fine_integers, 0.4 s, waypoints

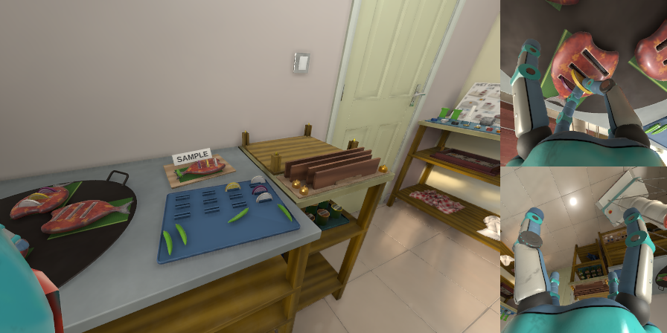R 300 -379 423, 0 0 -100, 0 100 0, 126, tips 0 -73 123, 72 0 123, 0 72 123, -72 0 123. L -1 564 60, 0 0 -100, 63 77 0, 0, tips 0 7 123, 76 0 122, 0 -7 123, -76 0 122. Base. Head 40 27. Camera 145 59 334, 68 57 -45, 64 -77 0
30047,-37927,42339,6,-31406,-2,12610,0,-7256,12322,7240,0,12327,0,7237,12328,-7239,0,12327,-63,56413,6038,-10578,-29573,-15,0,0,659,12283,7587,0,12185,0,-664,12294,-7617,0,12171,0,0,0,6984,4713

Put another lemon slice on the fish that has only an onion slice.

30048,-37918,42340,7,-31406,-1,12610,0,-7253,12323,7235,0,12329,0,7235,12329,-7235,0,12329,-225,56429,5074,-10570,-29576,-12,0,0,-318,11701,7563,0,12197,0,587,11483,-7608,0,12179,0,3,-2,6979,4712
